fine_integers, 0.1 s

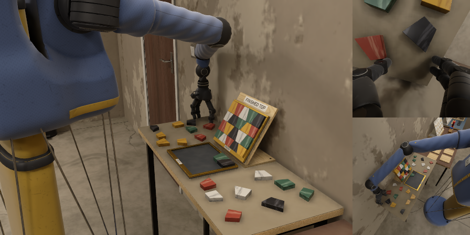R 860 158 23, 0 0 -100, 8 100 0, 99, tips 0 -62 177, 15 60 178, -15 60 178. Base. Camera -412 -1162 669, 60 73 -33, 76 -64 -4
86043,15765,2255,1249,31347,25,9905,0,-6157,17685,1517,5995,17784,-1517,6000,17784,0,0,0

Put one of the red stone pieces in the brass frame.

84947,15417,2284,3217,31215,33,9937,0,-6177,17681,1517,5990,17799,-1517,5994,17799,2,3,0
